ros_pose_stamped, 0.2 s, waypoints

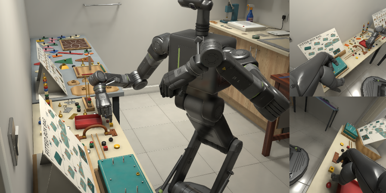R 328 -302 47, -6 15 -99, 48 87 11, 24, tips 15 19 124, 16 73 126, 6 43 74, -10 40 66, -21 39 60. L 430 202 375, -27 -28 -92, -76 65 2, 29, tips 15 -16 124, 15 -78 125, 6 -44 74, -10 -41 66, -22 -39 59. Base. Camera 1232 872 826, -64 -65 -41, -71 70 1
right_pose: {position: {x: 0.3280, y: -0.3015, z: 0.0471}, orientation: {x: -0.244, y: -0.966, z: -0.068, w: 0.047}}
right_gripper: {position: 0.0240}
right_thumb: {thumb_x: 0.0153, thumb_y: 0.0192, thumb_z: 0.1244}
right_index: {index_x: 0.0156, index_y: 0.0730, index_z: 0.1258}
right_middle: {middle_x: 0.0064, middle_y: 0.0434, middle_z: 0.0740}
right_ring: {ring_x: -0.0097, ring_y: 0.0402, ring_z: 0.0657}
right_little: {little_x: -0.0214, little_y: 0.0392, little_z: 0.0595}
left_pose: {position: {x: 0.4299, y: 0.2023, z: 0.3749}, orientation: {x: 0.410, y: -0.890, z: 0.072, w: 0.186}}
left_gripper: {position: 0.0293}
left_thumb: {thumb_x: 0.0150, thumb_y: -0.0163, thumb_z: 0.1244}
left_index: {index_x: 0.0149, index_y: -0.0776, index_z: 0.1253}
left_middle: {middle_x: 0.0062, middle_y: -0.0436, middle_z: 0.0741}
left_ring: {ring_x: -0.0100, ring_y: -0.0407, ring_z: 0.0656}
left_little: {little_x: -0.0217, little_y: -0.0386, little_z: 0.0593}
base: {forward: 0.0000, left: 0.0000, turn_left: 0.000}

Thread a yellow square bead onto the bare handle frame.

right_pose: {position: {x: 0.3259, y: -0.2988, z: 0.0311}, orientation: {x: -0.248, y: -0.965, z: -0.068, w: 0.046}}
right_gripper: {position: 0.0175}
right_thumb: {thumb_x: 0.0153, thumb_y: 0.0228, thumb_z: 0.1243}
right_index: {index_x: 0.0156, index_y: 0.0670, index_z: 0.1258}
right_middle: {middle_x: 0.0063, middle_y: 0.0435, middle_z: 0.0738}
right_little: {little_x: -0.0212, little_y: 0.0393, little_z: 0.0595}
left_pose: {position: {x: 0.4299, y: 0.2022, z: 0.3749}, orientation: {x: 0.410, y: -0.890, z: 0.072, w: 0.186}}
left_gripper: {position: 0.0295}
left_thumb: {thumb_x: 0.0151, thumb_y: -0.0159, thumb_z: 0.1244}
left_index: {index_x: 0.0150, index_y: -0.0775, index_z: 0.1253}
left_middle: {middle_x: 0.0061, middle_y: -0.0435, middle_z: 0.0737}
left_ring: {ring_x: -0.0100, ring_y: -0.0406, ring_z: 0.0652}
left_little: {little_x: -0.0215, little_y: -0.0386, little_z: 0.0593}
